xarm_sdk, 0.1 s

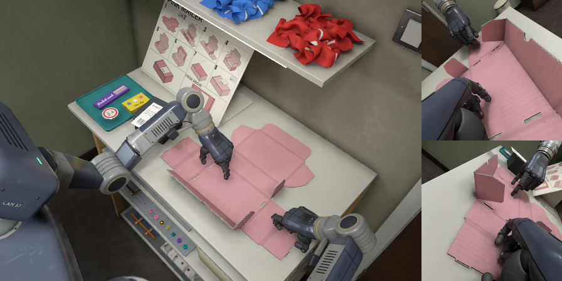R 545 -234 -1, 1 8 -100, 2 100 8, 30, tips 16 16 107, 16 78 108, 6 43 74, -10 40 66, -22 39 60. L 555 57 16, 2 0 -100, -8 100 0, 49, tips 16 -3 124, 14 -92 125, 6 -43 74, -10 -40 65, -21 -40 58. Base. Camera 47 -382 925, 48 44 -76, 71 -70 4
right.set_servo_cartesian([544.7, -234.2, -1.2, 175.2, 0.4, 179.0])
right.set_gripper_position(266)
right.move_thumb(15.8, 15.6, 106.9)
right.move_index(16.0, 77.9, 107.9)
right.move_middle(6.2, 43.5, 74.3)
right.move_ring(-10.0, 39.9, 65.9)
right.move_little(-21.7, 39.1, 59.5)
left.set_servo_cartesian([554.6, 57.4, 16.2, -180.0, 1.0, -175.2])
left.set_gripper_position(435)
left.move_thumb(15.6, -3.4, 123.9)
left.move_index(14.4, -91.6, 124.7)
left.move_middle(6.0, -43.4, 73.5)
left.move_ring(-9.6, -40.5, 65.2)
left.move_little(-21.2, -39.6, 58.3)
base.move(0.0, 0.0, 0.0)

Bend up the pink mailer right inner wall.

right.set_servo_cartesian([546.2, -230.9, 3.8, 174.9, 0.2, 179.1])
right.set_gripper_position(260)
right.move_thumb(15.8, 15.6, 107.0)
right.move_index(15.9, 78.0, 107.9)
right.move_middle(6.2, 43.6, 73.9)
right.move_ring(-10.1, 40.0, 66.3)
right.move_little(-21.4, 39.1, 60.2)
left.set_servo_cartesian([552.8, 59.8, -2.2, -179.9, 0.1, -175.3])
left.set_gripper_position(423)
left.move_thumb(14.7, -3.7, 124.3)
left.move_index(14.9, -89.3, 125.5)
left.move_middle(6.1, -43.5, 73.2)
left.move_ring(-9.6, -40.5, 65.4)
left.move_little(-21.3, -39.8, 57.5)
base.move(-0.1, 0.1, 0.0)
